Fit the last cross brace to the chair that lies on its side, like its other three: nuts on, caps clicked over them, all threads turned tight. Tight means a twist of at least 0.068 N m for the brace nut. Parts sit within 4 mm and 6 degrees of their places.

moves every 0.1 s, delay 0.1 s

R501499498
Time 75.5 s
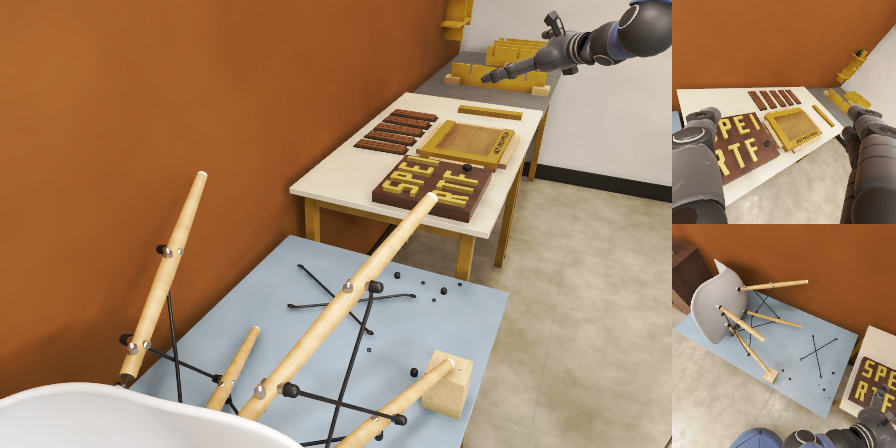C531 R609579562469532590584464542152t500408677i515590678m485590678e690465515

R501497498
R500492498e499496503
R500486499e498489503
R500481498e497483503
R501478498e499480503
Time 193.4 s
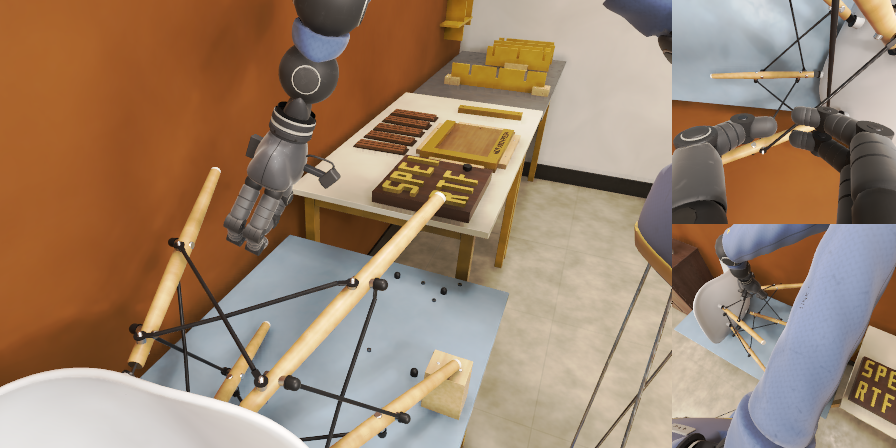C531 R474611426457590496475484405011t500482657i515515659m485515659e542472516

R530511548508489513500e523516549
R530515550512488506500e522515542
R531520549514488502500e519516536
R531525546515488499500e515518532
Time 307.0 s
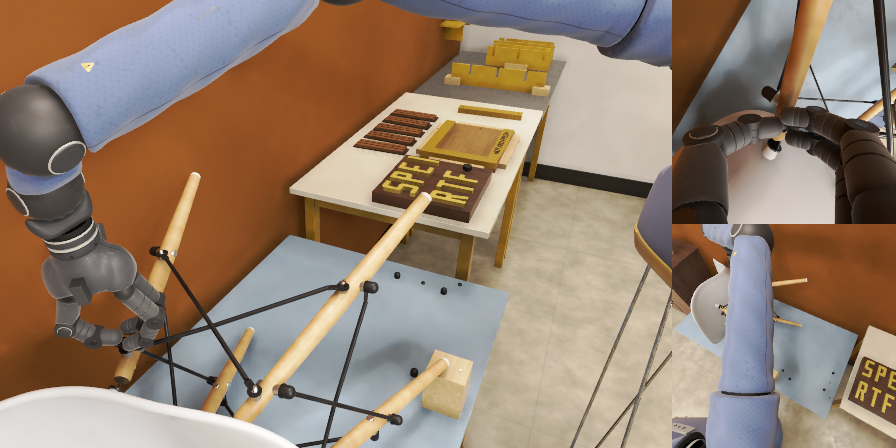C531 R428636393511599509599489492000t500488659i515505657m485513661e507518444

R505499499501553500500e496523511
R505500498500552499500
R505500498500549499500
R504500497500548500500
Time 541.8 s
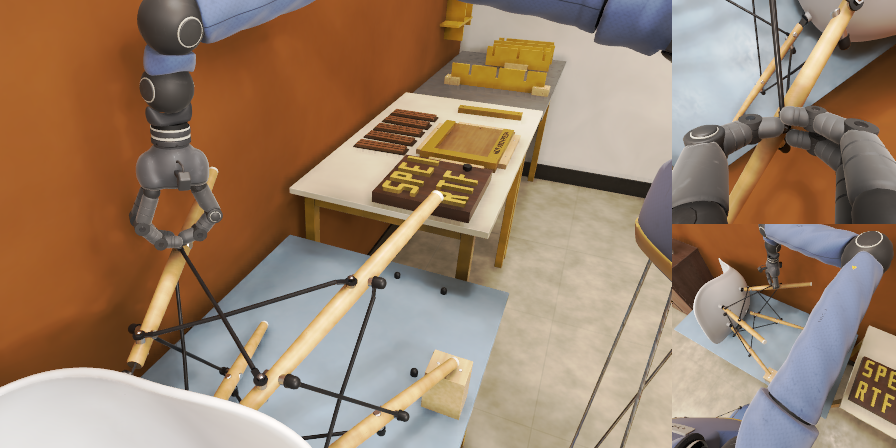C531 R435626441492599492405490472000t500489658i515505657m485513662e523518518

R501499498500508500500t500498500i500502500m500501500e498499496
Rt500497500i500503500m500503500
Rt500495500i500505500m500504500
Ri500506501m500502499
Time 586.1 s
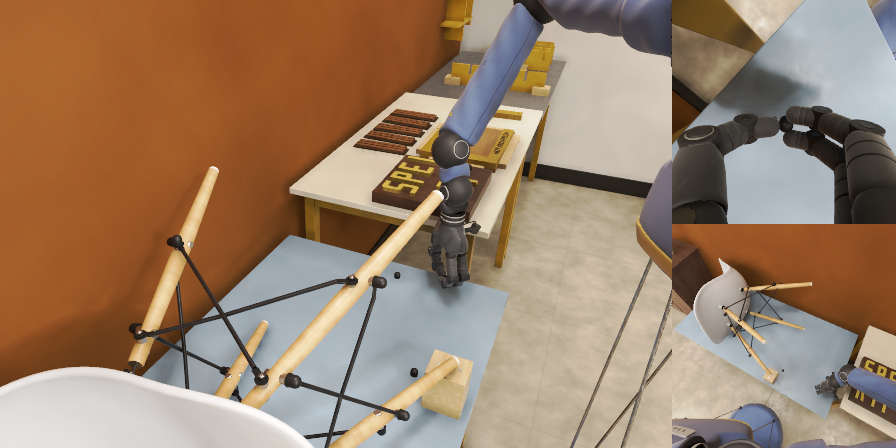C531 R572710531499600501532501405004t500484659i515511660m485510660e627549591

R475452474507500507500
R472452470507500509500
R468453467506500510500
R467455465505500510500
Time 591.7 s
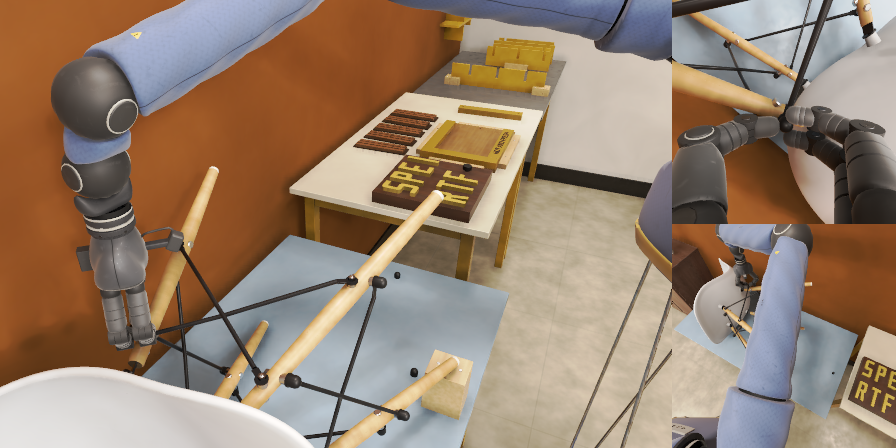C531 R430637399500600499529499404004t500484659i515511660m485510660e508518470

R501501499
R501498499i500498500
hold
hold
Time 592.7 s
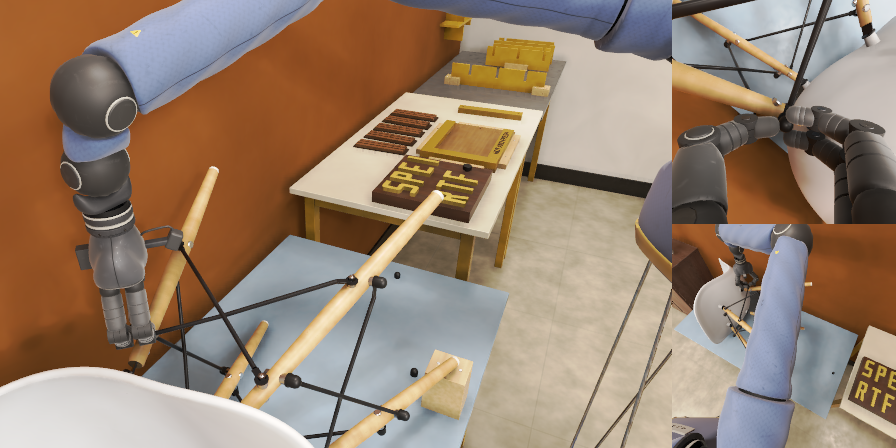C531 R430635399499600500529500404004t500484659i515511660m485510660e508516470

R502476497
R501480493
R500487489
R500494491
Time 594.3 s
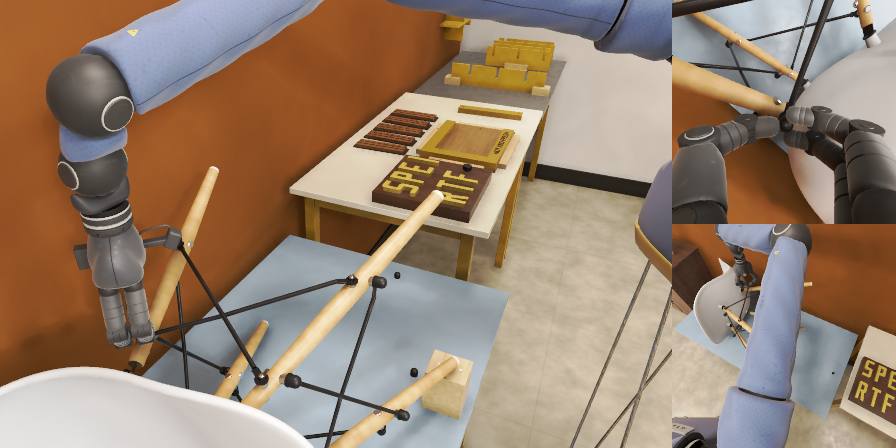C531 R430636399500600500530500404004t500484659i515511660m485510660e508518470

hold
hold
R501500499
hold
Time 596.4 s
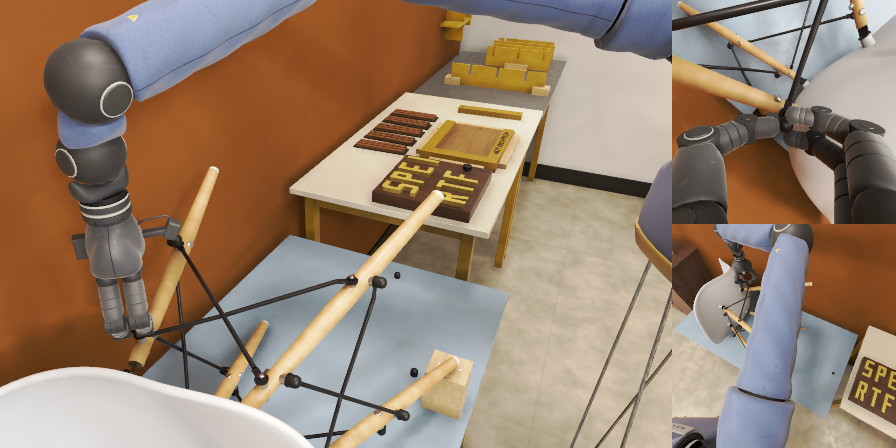C531 R430630399500600500529500404004t500484658i515511660m485510660e509514470

R500488489e500491483
R500494491
hold
hold
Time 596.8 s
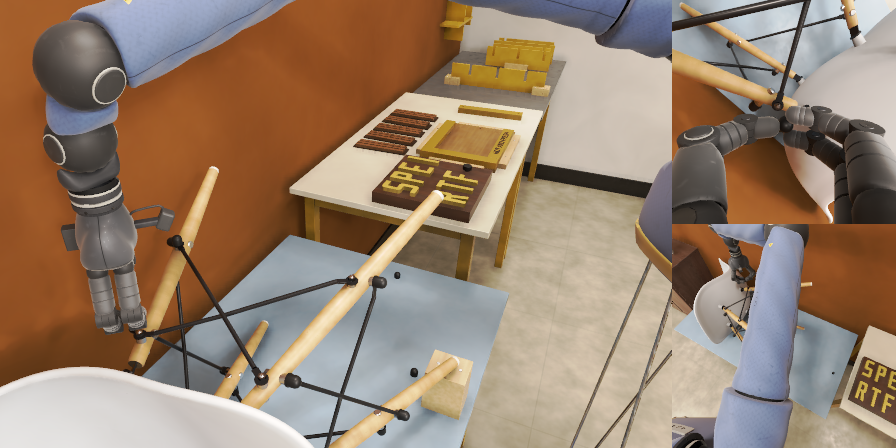C531 R430627396500600500529500404004t500484658i515511660m485510660e509511467

hold
hold
R502504501
R502509503
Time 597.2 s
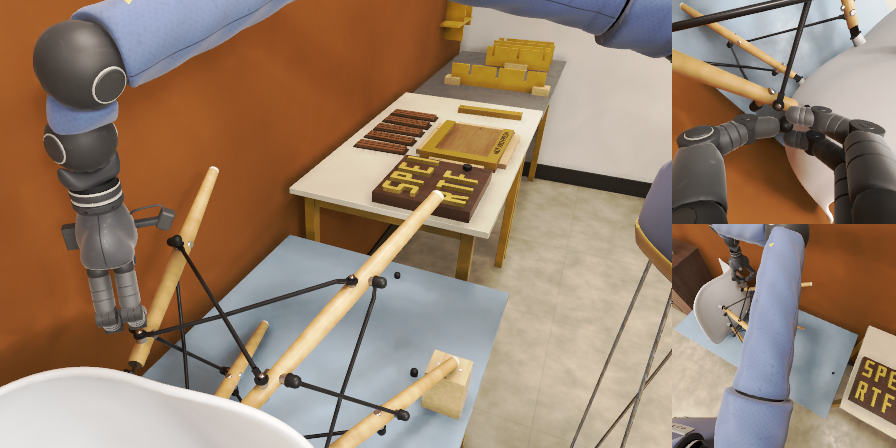C531 R430627396500600500529500404004t500484658i515511660m485510660e509511467

R502514506m500498499
R502516506
R502516505
R502513502
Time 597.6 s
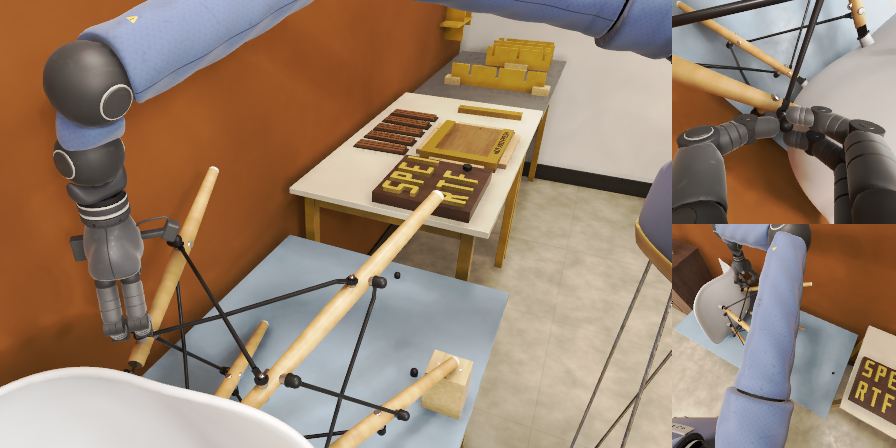C531 R430634399500600500529500404004t500484658i515511660m485510660e508516469

R502506500
hold
hold
R501498499
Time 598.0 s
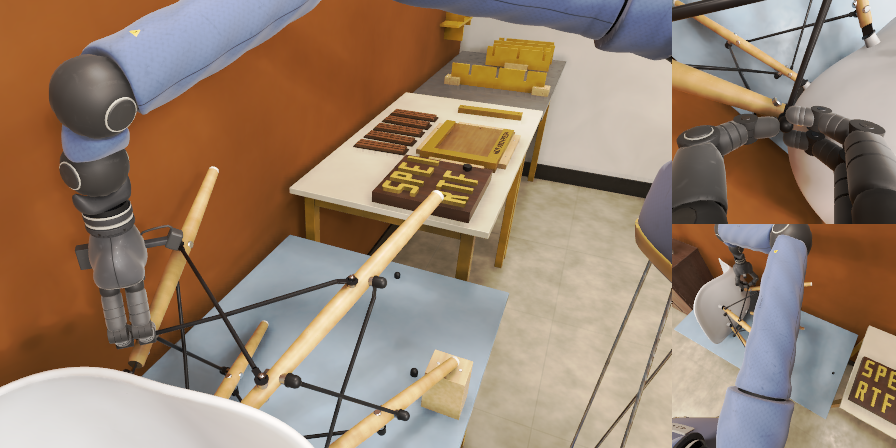C531 R430636399500600500529500404004t500484658i515511660m485510660e508517470

hold
R501499499500499500500
R501500499
R501501499
R501501499
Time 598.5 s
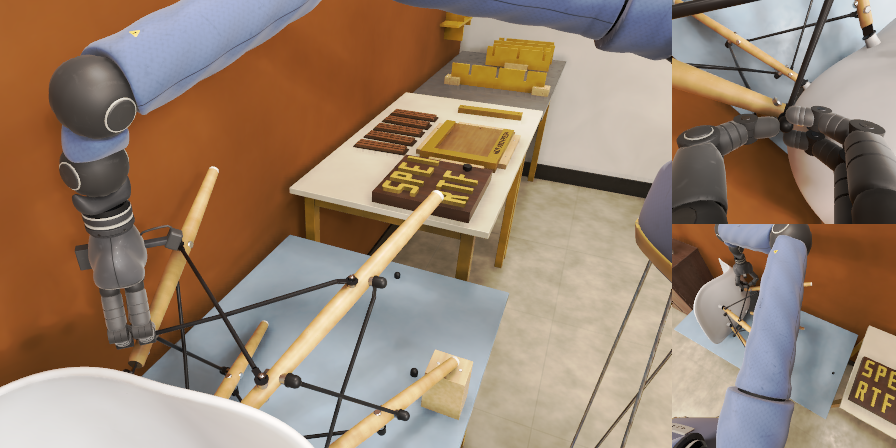C531 R430637399500600500530500404004t500484658i515511660m485510660e508517469

R501501499
hold
R501501499
R501501499
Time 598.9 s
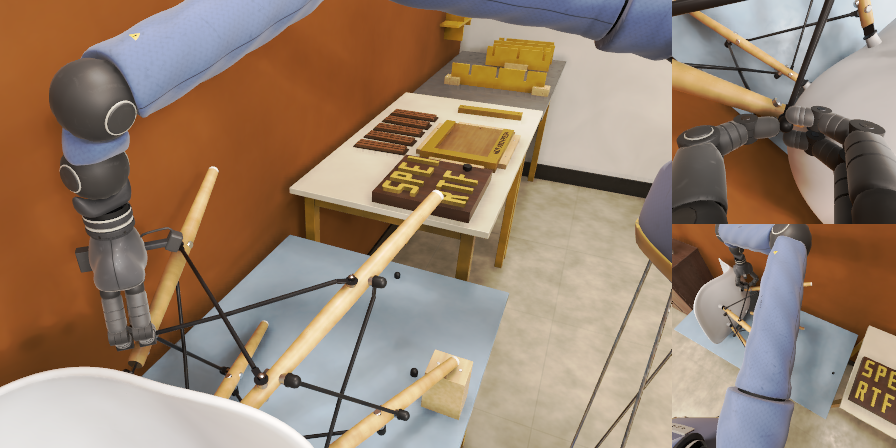C531 R430637399500600500530500404004t500484658i515511660m485510660e508518469

R501498499
hold
hold
hold
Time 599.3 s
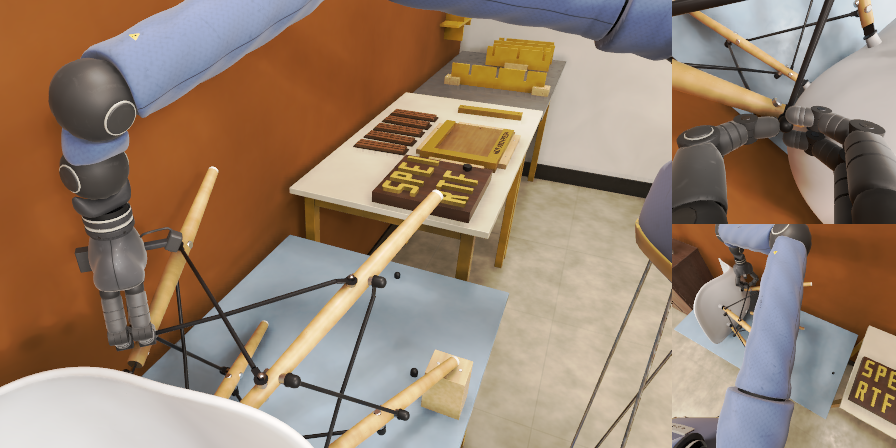C531 R430637399500600500530500404004t500484658i515511660m485510660e508518469

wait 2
R501492499
R501484499
R501477499
R502476498
R501481493501501500500
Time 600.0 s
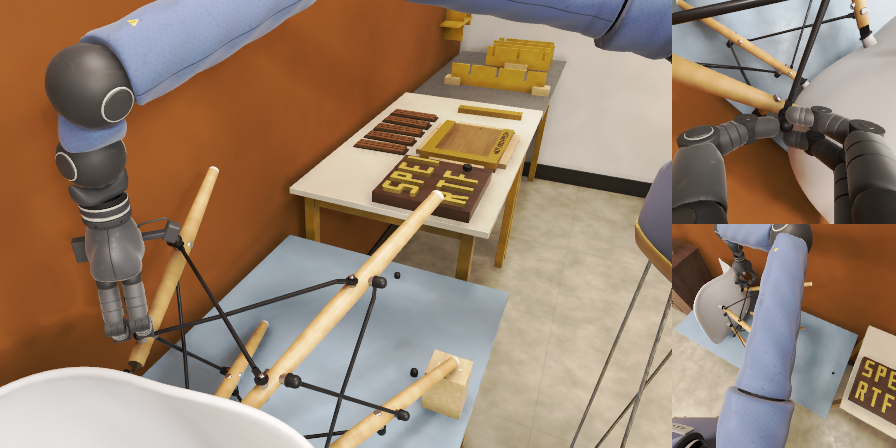C531 R430631399500600500530500404004t500484658i515511660m485510660e509513470

R500487489
R500494491
R501497496
hold
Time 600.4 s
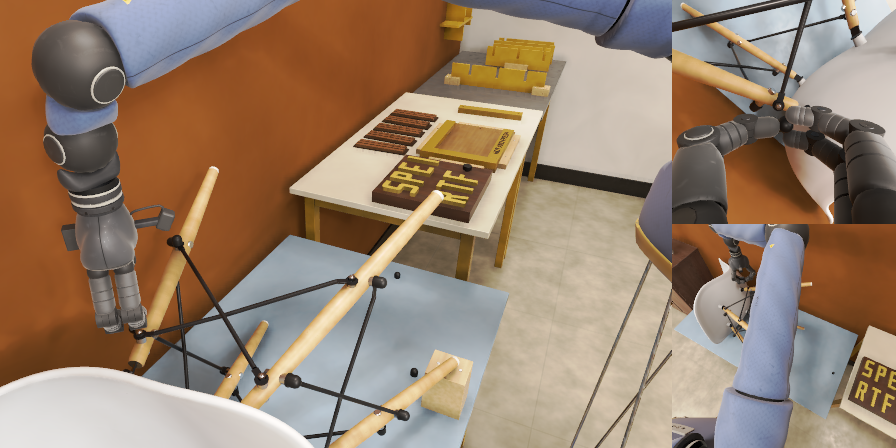C531 R430627396500600501529501404004t500484658i515511660m485510660e509512467

hold
R502503502
R502509504
R502515506
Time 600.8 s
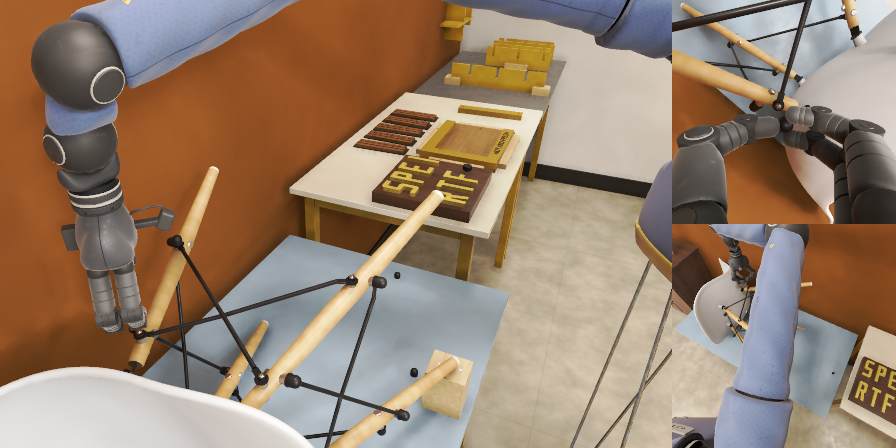C531 R430628396500600500529500404004t500484658i515511660m485510660e508513468

R502516506
R502516505499500501500
R502512502
R502506500
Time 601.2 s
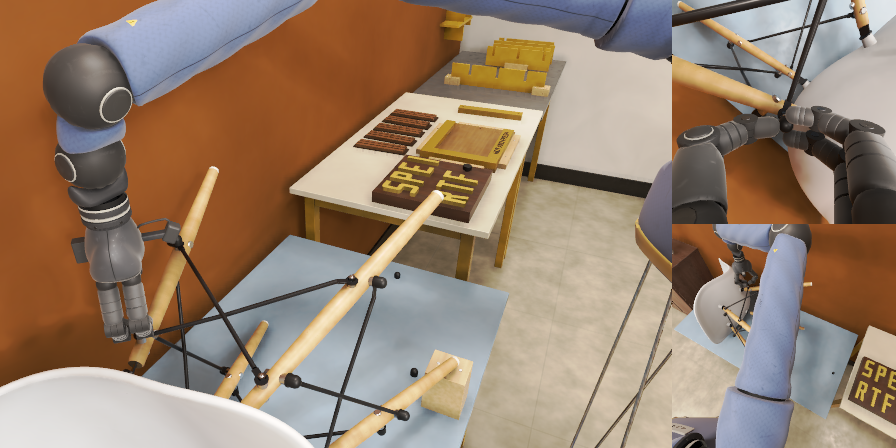C531 R430635399500600500529500404004t500484658i515511660m485510660e508517471

R501501498
hold
hold
hold
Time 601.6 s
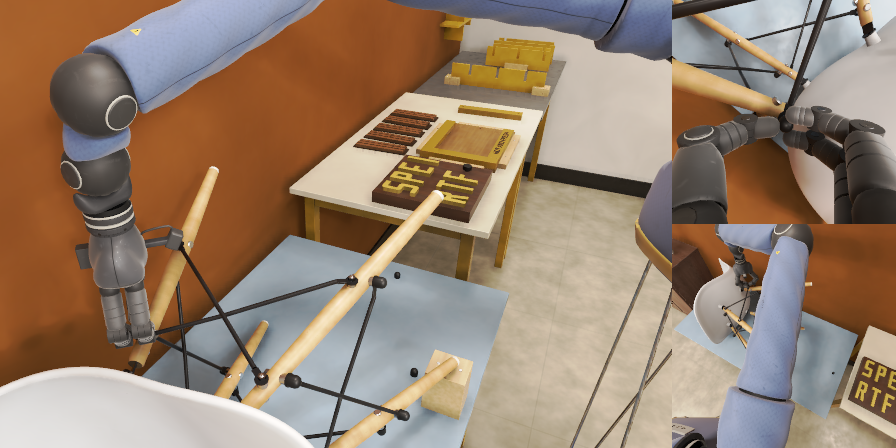C531 R430636399499600500529500404004t500484658i515511660m485510660e508518470

R501499500
R501500500
R501501499501500499500
R502501499
R502501498500500500500
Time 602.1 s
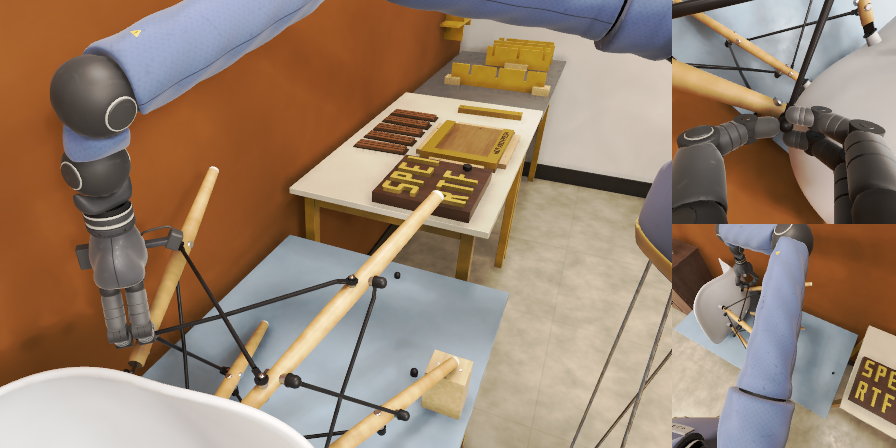C531 R430637399500600500529500404004t500484658i515511660m485510660e508518469

R502502500
R502502500t500501500m500498498e499501495
R501498499e499504496
hold
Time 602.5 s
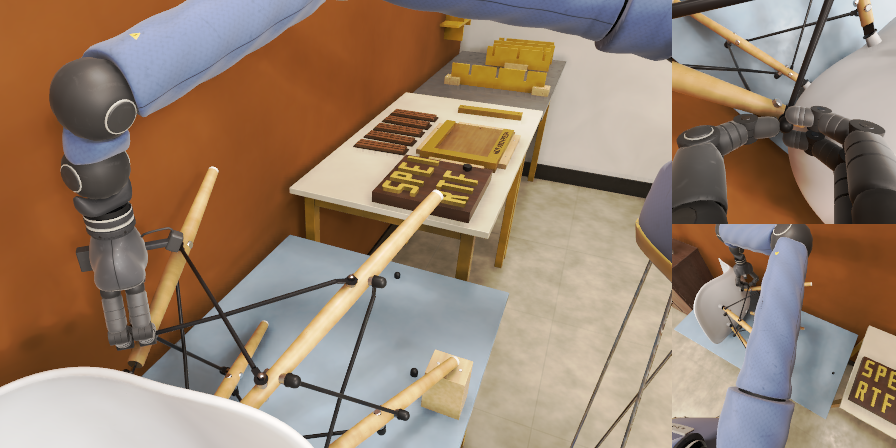C531 R430637399500600500529500404004t500484658i515511659m485509659e508518469

R501498499
hold
hold
hold
R501491499
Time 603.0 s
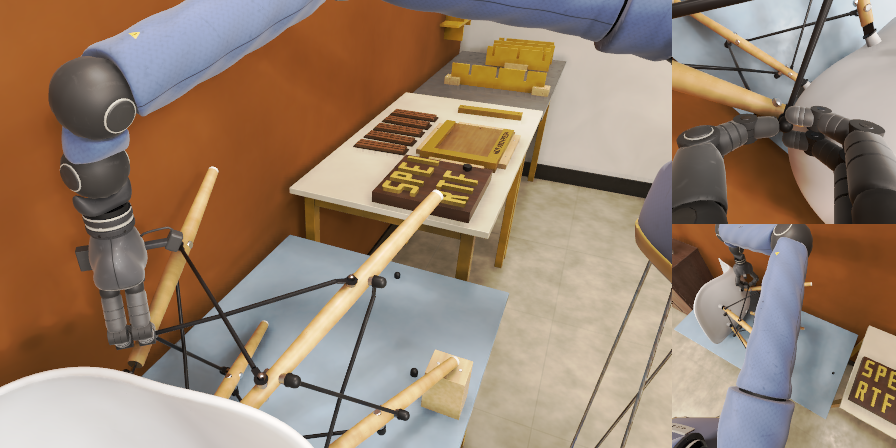C531 R430637399500600500529500404004t500484659i515511660m485509659e508519470

R501484499
R501477498
R501476497
R500480493t500503499m500499500
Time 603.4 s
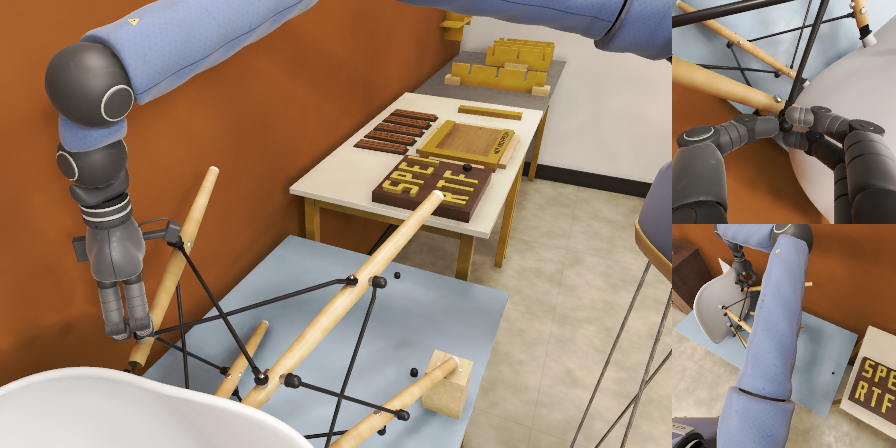C531 R430631399500600500529500404004t500483659i515511660m485509659e509514470

R501489489
R501495490
hold
R501498500
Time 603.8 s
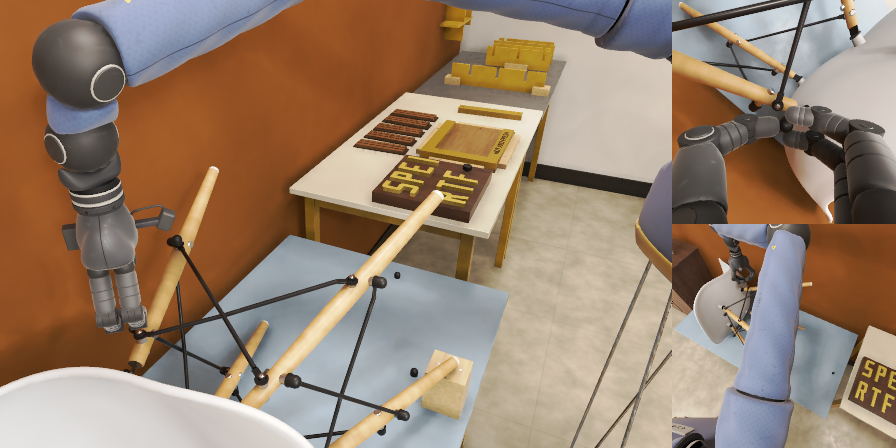C531 R430627395500600500529500404003t500484659i515511660m485509659e508513467

hold
hold
hold
R501504501
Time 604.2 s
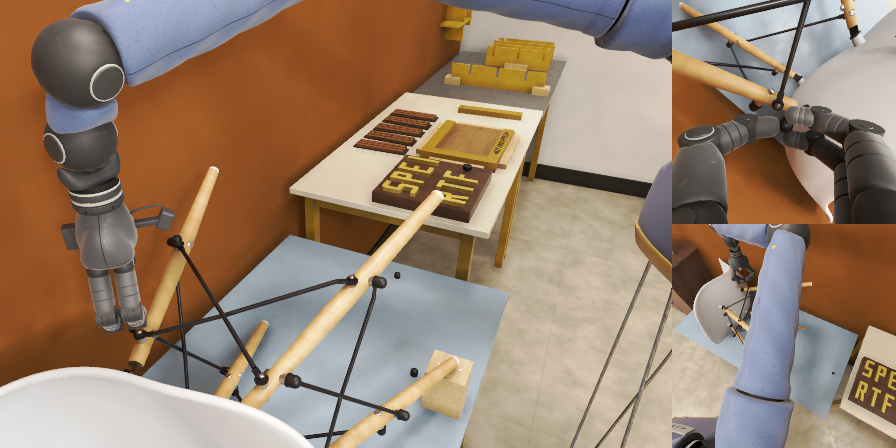C531 R430626396500600500529500404003t500484659i515511660m485509659e509513468

R501509504
R502514506
R502516506
R503516504
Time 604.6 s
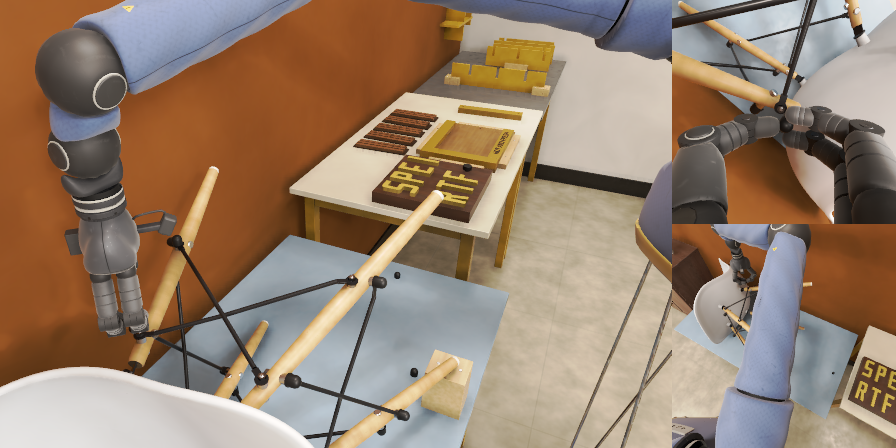C531 R430631398500600500529500404003t500484659i515511660m485509659e508517470

R502512502e498507496
R502506500e498504494
R501501498500499500500e499503495
Re499505496
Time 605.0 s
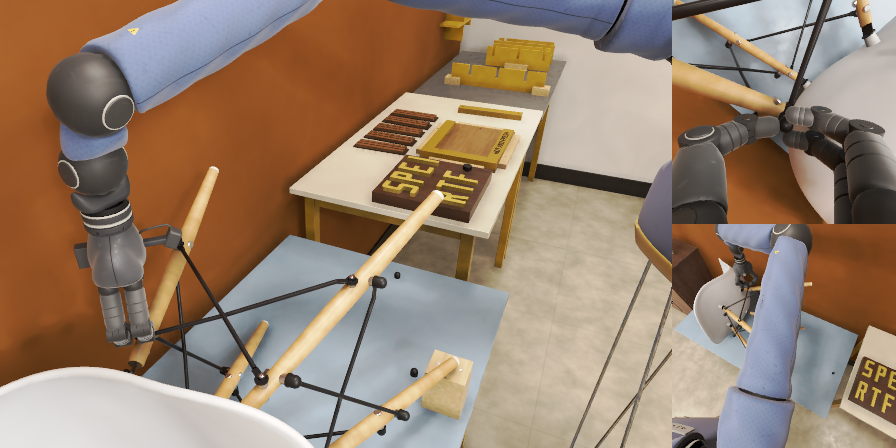C531 R430636399500600500529500404003t500484659i515511660m485509659e508518469

hold
hold
R502499500
R502501500
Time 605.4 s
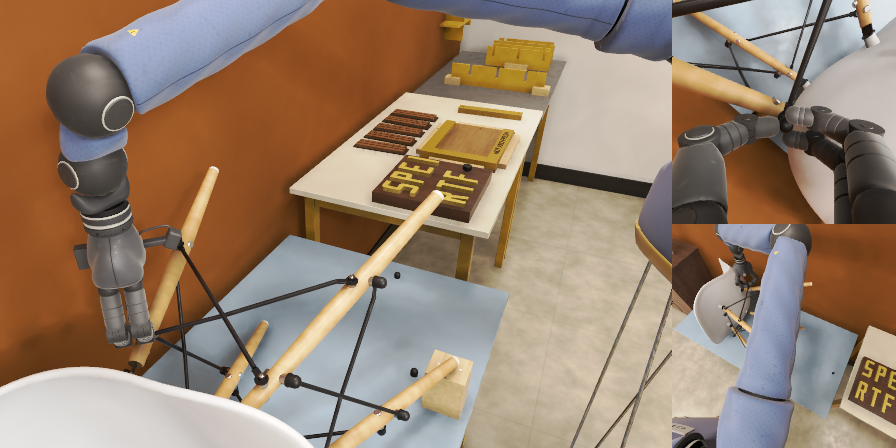C531 R430636399500600500529500404003t500484659i515511660m485509659e508518470

hold
R501501499
R501501499
R501501499
